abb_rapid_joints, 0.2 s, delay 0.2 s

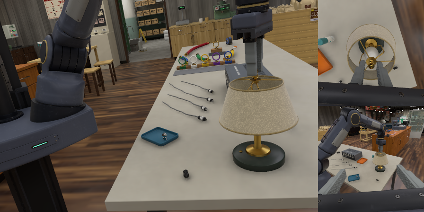R joints -2 4 -6 117 64 75 58, 366 -60 1187, 6 98 -17, 100 -6 5, 110. L joints 7 41 -46 60 13 75 159, 499 522 990, 0 0 -100, 37 -93 0, 24. Torso joints 514. Camera 916 58 1141, -84 43 -33, 49 86 -15
T_ROB_R: MoveAbsJ [-1.5,3.8,-5.7,117.1,64.5,75.4,57.9], vmax, fine, tool0;
T_ROB_R: g_MoveTo 110.0;
T_ROB_L: MoveAbsJ [7.1,40.6,-45.6,60.3,13.3,74.8,158.6], vmax, fine, tool0;
T_ROB_L: g_MoveTo 24.5;
Set_torso [513.8];

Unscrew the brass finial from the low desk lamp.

T_ROB_R: MoveAbsJ [-1.5,3.9,-5.7,117.1,64.5,75.4,57.9], vmax, fine, tool0;
T_ROB_L: MoveAbsJ [7.9,40.2,-43.8,60.3,11.8,74.6,150.6], vmax, fine, tool0;
T_ROB_L: g_MoveTo 24.3;
